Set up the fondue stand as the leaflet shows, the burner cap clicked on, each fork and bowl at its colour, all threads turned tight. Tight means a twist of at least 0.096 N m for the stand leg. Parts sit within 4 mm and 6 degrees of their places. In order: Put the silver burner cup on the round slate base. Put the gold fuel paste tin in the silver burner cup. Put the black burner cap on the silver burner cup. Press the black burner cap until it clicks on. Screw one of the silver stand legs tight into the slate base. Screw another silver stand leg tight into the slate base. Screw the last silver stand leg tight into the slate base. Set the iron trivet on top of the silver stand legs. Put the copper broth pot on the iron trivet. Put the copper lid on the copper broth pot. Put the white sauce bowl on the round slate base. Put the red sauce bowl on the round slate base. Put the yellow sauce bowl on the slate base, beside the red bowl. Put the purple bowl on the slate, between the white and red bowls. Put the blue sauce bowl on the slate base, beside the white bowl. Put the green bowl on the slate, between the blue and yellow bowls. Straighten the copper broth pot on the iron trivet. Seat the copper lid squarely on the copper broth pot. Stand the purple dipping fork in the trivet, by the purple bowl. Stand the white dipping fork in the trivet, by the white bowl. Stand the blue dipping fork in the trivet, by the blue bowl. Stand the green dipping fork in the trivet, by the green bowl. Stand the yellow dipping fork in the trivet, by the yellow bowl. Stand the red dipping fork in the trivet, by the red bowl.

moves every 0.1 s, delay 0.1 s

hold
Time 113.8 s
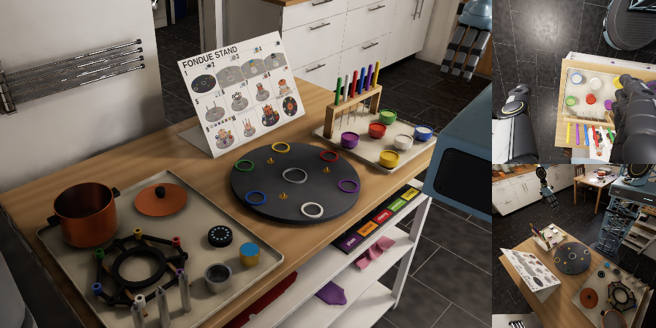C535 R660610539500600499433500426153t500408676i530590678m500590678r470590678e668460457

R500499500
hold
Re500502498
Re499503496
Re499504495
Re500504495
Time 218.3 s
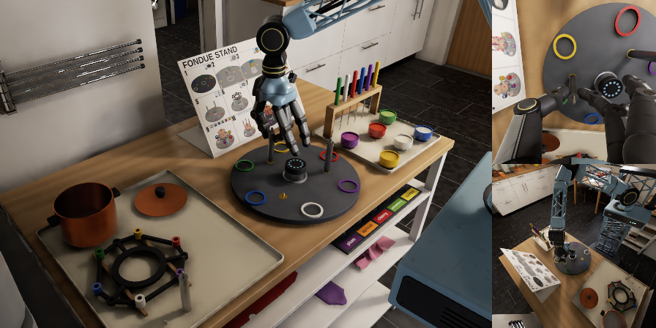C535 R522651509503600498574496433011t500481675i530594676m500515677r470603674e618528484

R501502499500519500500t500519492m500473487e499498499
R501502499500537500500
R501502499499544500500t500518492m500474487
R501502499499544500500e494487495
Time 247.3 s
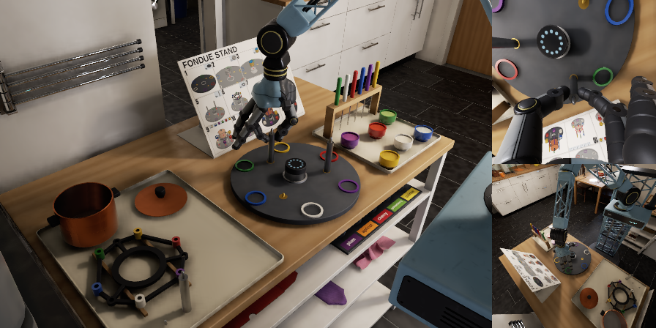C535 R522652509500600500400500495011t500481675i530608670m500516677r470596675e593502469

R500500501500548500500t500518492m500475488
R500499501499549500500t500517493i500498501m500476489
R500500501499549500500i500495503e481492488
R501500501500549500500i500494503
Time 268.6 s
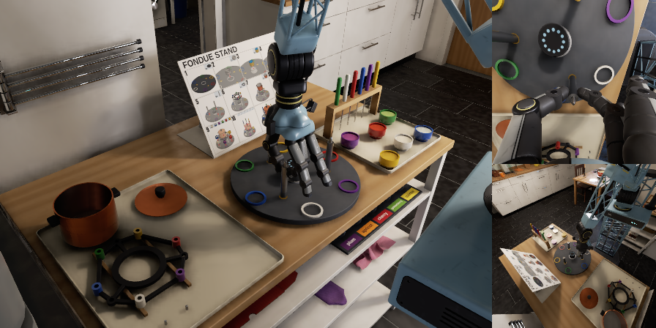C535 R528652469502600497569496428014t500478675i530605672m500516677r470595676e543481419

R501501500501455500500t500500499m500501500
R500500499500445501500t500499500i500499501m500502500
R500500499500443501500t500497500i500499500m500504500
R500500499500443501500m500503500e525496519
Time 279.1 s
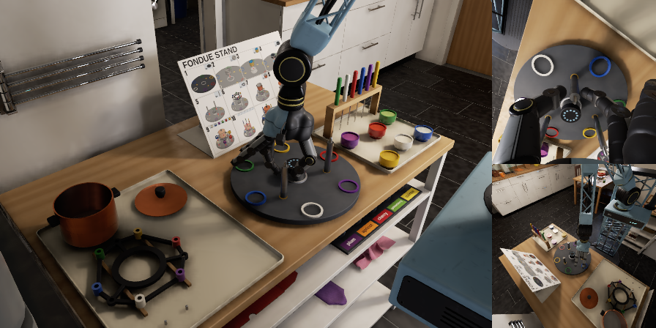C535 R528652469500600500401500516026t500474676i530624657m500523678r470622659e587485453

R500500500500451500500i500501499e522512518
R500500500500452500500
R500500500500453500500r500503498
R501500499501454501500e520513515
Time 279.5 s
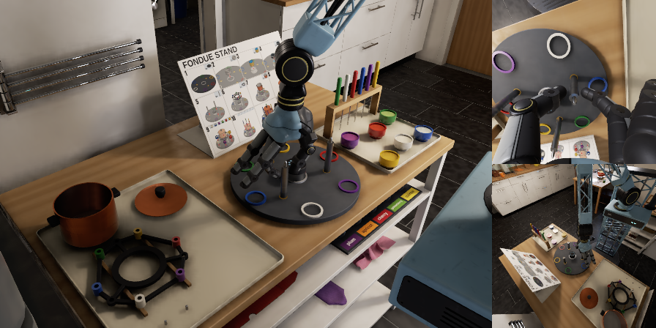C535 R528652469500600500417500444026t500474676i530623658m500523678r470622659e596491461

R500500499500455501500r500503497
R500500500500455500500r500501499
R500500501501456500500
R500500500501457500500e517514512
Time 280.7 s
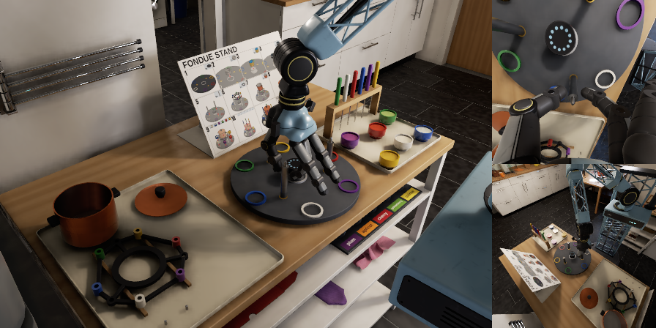C535 R529652469500600500581500442026t500474676i530623658m500523678r470624657e616508475

hold
R499500500
hold
Rt500501500i500501499m500499500
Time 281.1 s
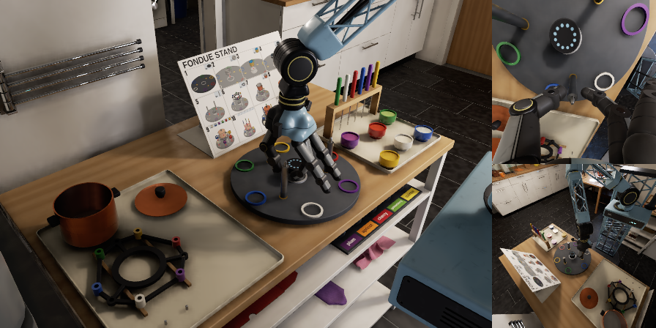C535 R529652469500600500582500443026t500474676i530623658m500523678r470624657e616508475

Rt500504500m500496500
Rt500505500m500495500
Rt500505500i500502498m500495500
R500500500500501500500t500505500m500495500
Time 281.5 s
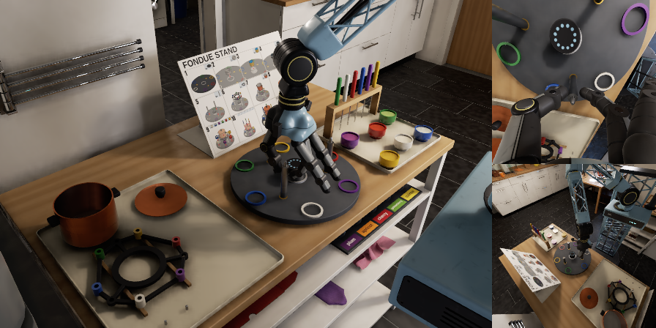C535 R529652469500600500582500443018t500478676i530622659m500519678r470624657e616508475

Rt500502499m500498499
R500500500500502500500t500509497i500500499m500488495r500496504
R501500499500515500500t500516493i500496503m500478489r500493506
R500500499500532500500t500520491i500493506m500471486r500493506
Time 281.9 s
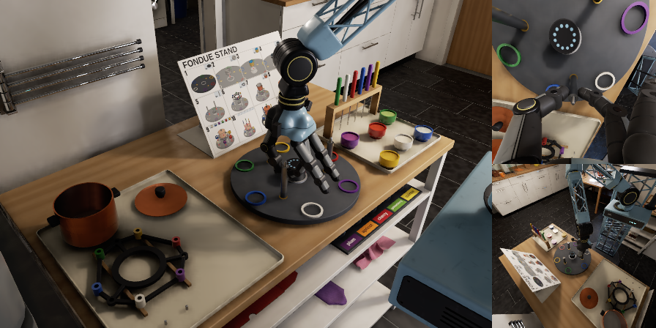C535 R529653469500600500576500435013t500480676i530618662m500515677r470622660e615507474

R500499499500540500500t500521490i500493505m500471485r500492506
R500499499500542500500t500522490i500495504m500469484r500492506e488486491
R500499499499542500500i500496503r500492506
R500499500499543500500t500522490i500494504r500492505
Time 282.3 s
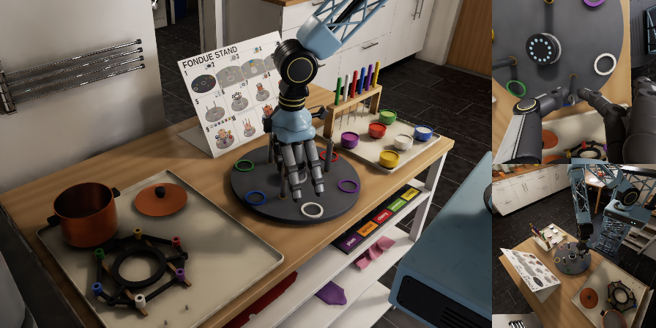C535 R528653469500600500523500403011t500480675i530611668m500515676r470612667e609501470

R500499500500543499500i500497502r500492505e485486489
R500499500500543499500r500493504
R500499500499544500500i500498501r500492504
R500499500500545500500
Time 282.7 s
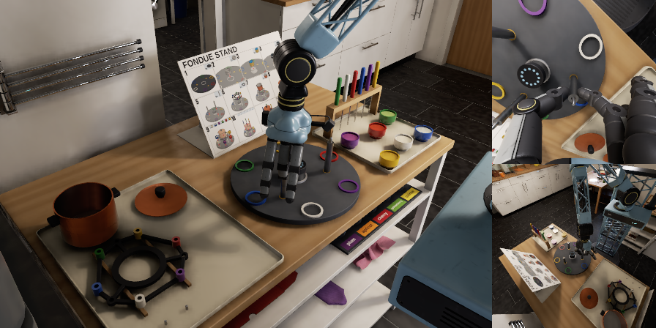C535 R528653469500600500458500409011t500481675i530607671m500515677r470603672e602495465

R500499500500546500500r500494503e482486486
R500499500500546500500t500521491i500497502r500494503
R500499501499547500500
R500499501499548499500
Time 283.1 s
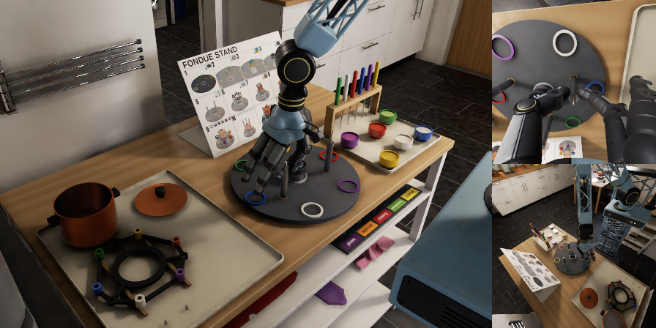C535 R528653469499600500409500459011t500481675i530604673m500515677r470596676e593489459

R501499501500549499500t500520491i500499500m500470485e480489485
R501499501500550499500i500501499
R501499501500551500500
R501500501500552500500i500498501m500471486
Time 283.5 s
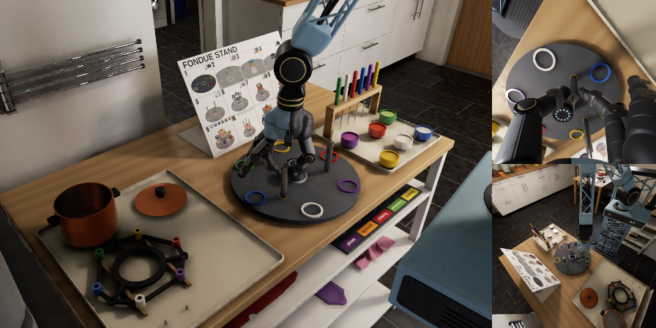C535 R528652469500600500406500534011t500481675i530604672m500515677r470595676e584484452

R502500501500553499500
R502499502499554499500
R502500502499555500500t500519492i500497501e482494485
R503500502500556500500m500472486
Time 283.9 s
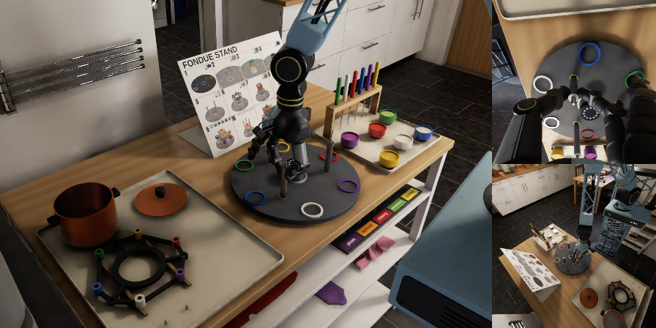C535 R528652469499600500461500592011t500481675i530601674m500515677r470595676e574481444

R503500501500557499500i500497501e480495483
R503500501500557499500i500496501m500473487
R504500501500557499500t500519492i500496502
R504500501500557499500
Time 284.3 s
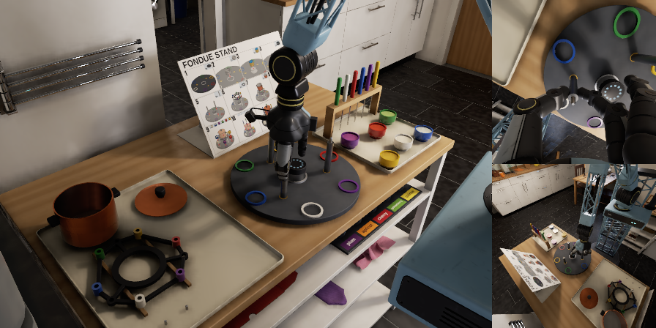C535 R528652469500600500545500589011t500480675i530596676m500515677r470595676e565479436

R504500501500557500500t500519492m500475488
R504500500500557500500e483499485
R504500500500556499500
R503500500500556499500t500519492m500477489
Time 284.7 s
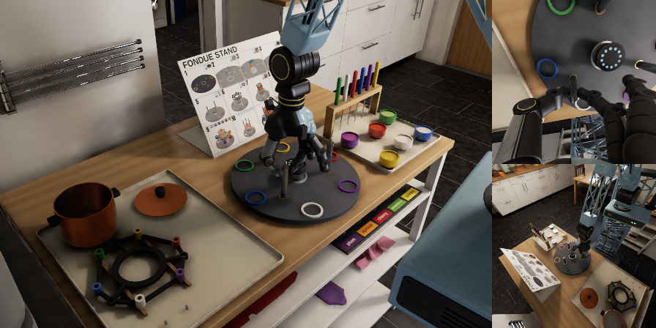C535 R528652469500600500597500523011t500479676i530595676m500514677r470595676e557479430

R503500500500557500500
R503500500500557500500t500518492
R503500501500557499500e480503483
R503500501500546499500
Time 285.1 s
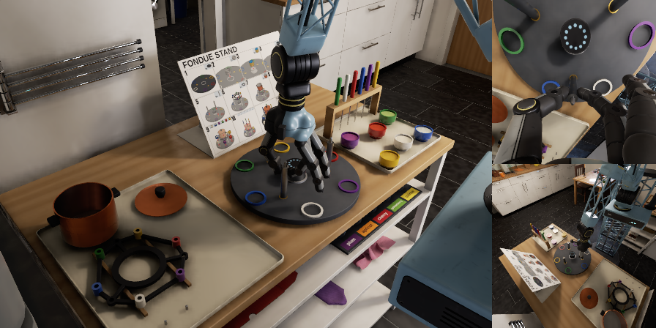C535 R528652468500600500580500441012t500480675i530595676m500515677r470595676e548480422

R503500501500523500500
hold
hold
Rt500515494m500481492
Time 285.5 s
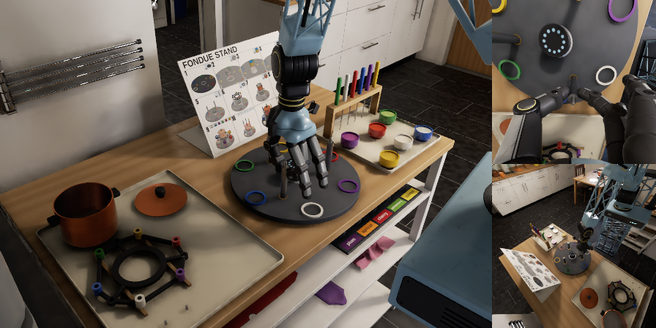C535 R528652468499600500566500425012t500480675i530595676m500515677r470595676e546480421

Rt500506498m500492497
Rt500499500m500500501
R503500501500495499500m500501500
R502500501500475499500t500499500
R500501500500454500500t500499500m500501499
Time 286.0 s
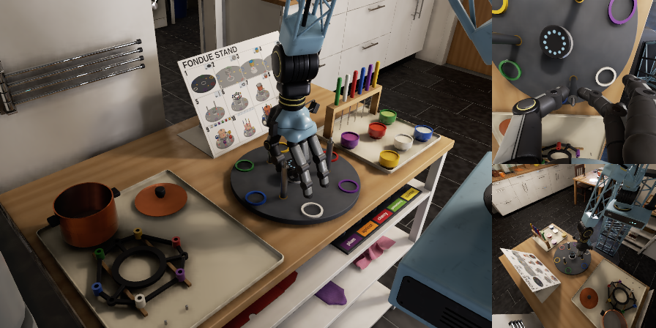C535 R529652469500600500572500431015t500478676i530595676m500516678r470595676e547480421

R501501499500445500500t500497500m500503500
R501500499500443500500t500496500m500504500
R499500499499443500500t500497499
R499500500499443500500t500498499
